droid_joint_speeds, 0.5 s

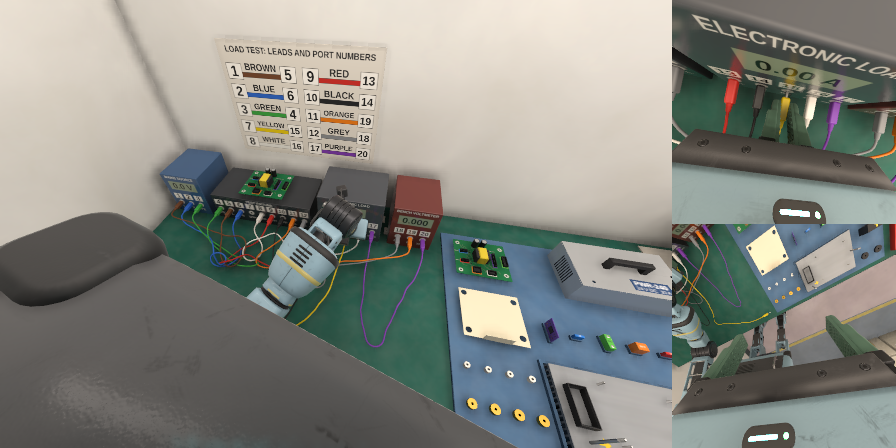R joints 130 43 -75 104 -61 115 -110, 377 -210 494, 0 0 -100, 0 -100 0, 110. L joints 35 5 -13 93 -5 -85 27, 565 234 51, 50 14 -85, 26 -96 -1, 11. Torso joints 493. Base. Head 28 47. Camera 116 37 616, 60 31 -73, 46 -89 0

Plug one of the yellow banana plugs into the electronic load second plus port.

[0.00, 0.00, 0.00, -0.01, 0.00, 0.00, -0.01, 0.00, 0.04, 0.00, 0.01, -0.06, 0.01, 0.03, -0.01, 0.95, 0.000, 0.000, 0.000, 0.000, 0.00, 0.00]
